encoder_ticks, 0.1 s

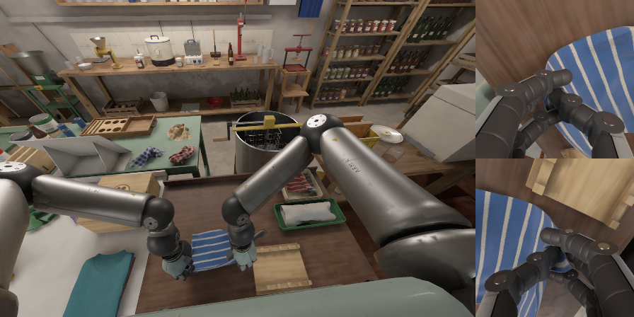R joints 88 6 -123 123 -62 -14 -6, 267 -43 96, -9 -4 -99, -87 -48 10, 0, tips 0 -3 144, 23 -4 142, 0 12 150, -23 -4 143. L joints 82 38 -118 136 -69 -23 -24, 261 161 110, -9 -2 -100, 88 -47 -7, 0, tips 0 3 143, 23 7 143, 0 -12 150, -23 6 143. Torso joints 852. Base. Camera 135 -8 779, 68 -8 -73, -11 -99 0
3048,2120,645,3449,1341,1891,1980,0,0,-3,144,23,-4,142,0,12,150,-23,-4,143,2975,2476,704,3595,1266,1785,1776,0,0,3,143,23,7,143,0,-12,150,-23,6,143,852,0,0,2048

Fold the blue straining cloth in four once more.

3060,2128,652,3447,1338,1906,1972,0,0,10,136,23,-5,142,0,-7,142,-23,-5,143,2991,2465,714,3591,1249,1809,1791,0,0,-9,137,23,7,143,0,6,143,-23,6,143,852,0,0,2048
